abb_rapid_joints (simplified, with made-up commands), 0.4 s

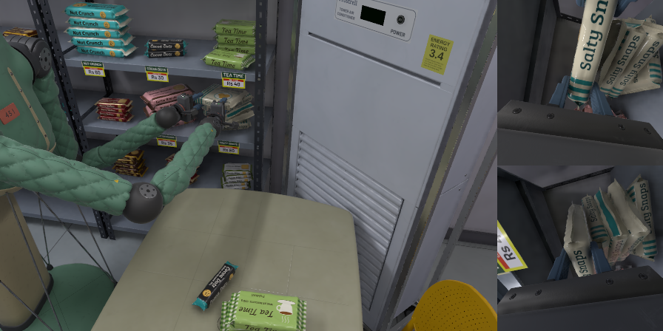R joints 62 -2 -86 78 19 2 -48, 717 504 245, 17 98 -1, 0 -1 -100, 37. L joints -6 10 11 128 -56 -62 -38, 607 552 243, 53 85 -1, 0 -2 -100, 37. Torso joints 709. Camera 897 -995 1010, -4 81 -58, 100 5 0
T_ROB_R: MoveAbsJ [61.8,-1.8,-86.1,77.8,18.6,1.5,-47.8], v10, fine, tool0;
T_ROB_R: g_MoveTo 37.2;
T_ROB_L: MoveAbsJ [-5.6,9.9,10.7,128.0,-56.1,-62.1,-38.0], v10, fine, tool0;
T_ROB_L: g_MoveTo 37.2;
Set_torso [709.0];

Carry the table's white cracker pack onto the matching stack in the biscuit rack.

T_ROB_R: MoveAbsJ [60.7,-2.5,-85.5,76.6,18.0,1.9,-48.2], v20, fine, tool0;
T_ROB_R: g_MoveTo 49.2;
T_ROB_L: MoveAbsJ [-6.2,10.0,11.0,127.3,-56.3,-61.5,-37.6], v20, fine, tool0;
T_ROB_L: g_MoveTo 49.2;
